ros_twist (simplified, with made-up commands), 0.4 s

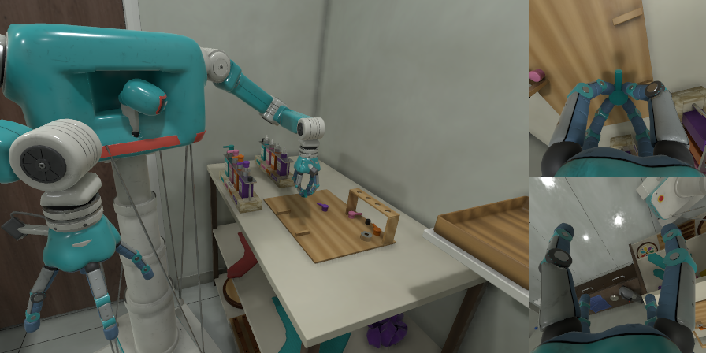R 485 -202 215, 0 0 -100, 0 100 0, 126, tips 0 -73 123, 72 0 123, 0 72 123, -72 0 123. L 313 453 120, 1 0 -100, 13 -99 0, 18, tips 0 16 122, 15 0 122, 0 -15 122, -17 0 122. Base. Camera 867 -232 542, -68 62 -40, 66 75 4

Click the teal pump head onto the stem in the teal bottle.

right_twist: {linear: {x: 0.000, y: 0.000, z: 0.000}, angular: {x: 0.00, y: 0.00, z: 0.00}}
right_gripper: {position: 0.126}
right_thumb: {thumb_x: 0.000, thumb_y: 0.000, thumb_z: 0.000}
right_index: {index_x: 0.000, index_y: 0.000, index_z: 0.000}
right_middle: {middle_x: 0.000, middle_y: 0.000, middle_z: 0.000}
right_ring: {ring_x: 0.000, ring_y: 0.000, ring_z: 0.000}
left_twist: {linear: {x: -0.124, y: 0.113, z: 0.192}, angular: {x: 0.00, y: -0.02, z: -0.55}}
left_gripper: {position: 0.004}
left_thumb: {thumb_x: 0.000, thumb_y: 0.000, thumb_z: 0.000}
left_index: {index_x: 0.000, index_y: 0.000, index_z: 0.000}
left_middle: {middle_x: 0.000, middle_y: 0.000, middle_z: 0.000}
left_ring: {ring_x: 0.000, ring_y: 0.000, ring_z: 0.000}
cmd_vel: {linear: {x: 0.000, y: 0.000}, angular: {z: 0.000}}
